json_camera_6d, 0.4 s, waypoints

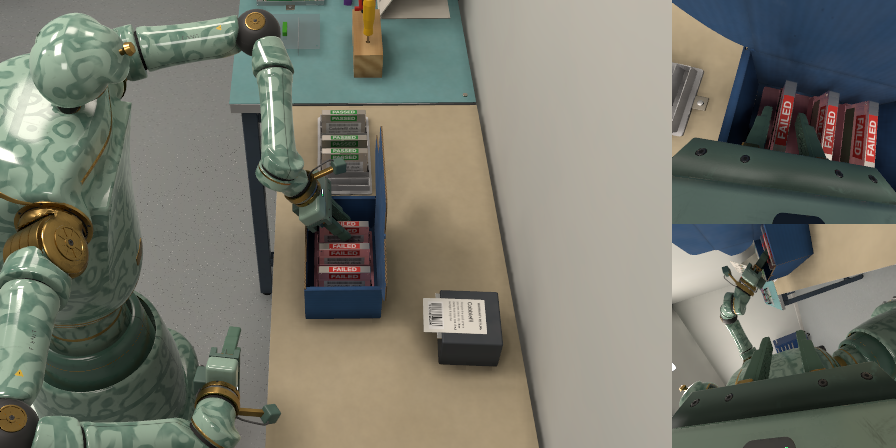R -172 202 1453, 8 -55 83, -7 83 56, 34. L 16 6 1732, 58 53 62, 2 75 -66, 34. Base. Camera 1375, 0 -66 -75
{"right": {"position": [-0.172, 0.202, 1.453], "rotation": [0.994, 0.105, -0.023, -0.075, 0.826, 0.559], "gripper": 0.034}, "left": {"position": [0.016, 0.006, 1.732], "rotation": [0.816, -0.389, -0.428, 0.016, 0.754, -0.656], "gripper": 0.034}, "base": [0.000, 0.000, 0.000]}

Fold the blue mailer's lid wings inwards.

{"right": {"position": [-0.166, 0.198, 1.451], "rotation": [0.998, 0.054, -0.024, -0.032, 0.842, 0.538], "gripper": 0.034}, "left": {"position": [0.015, -0.010, 1.714], "rotation": [0.815, -0.389, -0.428, 0.016, 0.755, -0.656], "gripper": 0.034}, "base": [0.000, 0.000, 0.000]}
